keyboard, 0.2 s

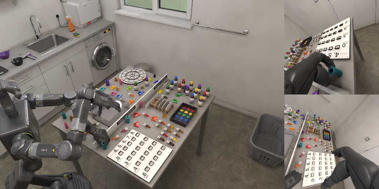R -254 919 971, 0 100 0, 91 0 42, 96, tips 15 -12 123, 21 106 124, 4 106 125, -13 107 122, -28 104 102. L -346 1257 997, 1 100 1, -100 1 0, 20, tips 15 -28 124, 24 -63 125, 6 -64 125, -10 -40 65, -21 -39 59. Base. Camera 1313, -4 63 77, 100 6 0

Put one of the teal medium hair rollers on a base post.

L> d1 r2 x16 thumb 0 -4 -2 index 0 2 0 middle 0 1 -1 ring 0 0 -1 little 1 0 0
